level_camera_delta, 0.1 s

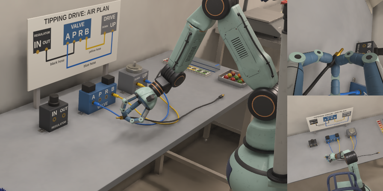R 1 826 1621, -70 61 -36, -67 -39 63, 9, tips 0 -15 132, 8 5 129, -12 8 132. Base. Camera 1769, 4 41 91, 100 -9 0

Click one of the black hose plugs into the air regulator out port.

R467500506500520500491t500511492i495497498m513487486 B500500500
